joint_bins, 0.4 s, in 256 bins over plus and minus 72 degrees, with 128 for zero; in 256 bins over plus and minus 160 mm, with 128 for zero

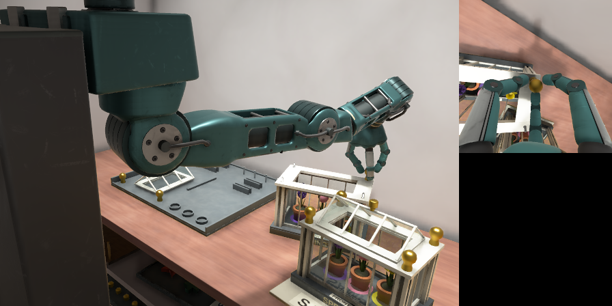R joints 18 79 27 39 -99 79, 721 -142 186, 27 -9 -96, -9 -99 7, 28, tips 0 -22 153, 20 11 153, -19 11 153. Torso joints 588. Base. Camera -274 -434 573, 74 58 -34, 62 -78 2

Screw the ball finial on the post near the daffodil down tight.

127 124 137 127 128 136 11 128 133 128 124 125 128 132 126 128 128 128 128 128
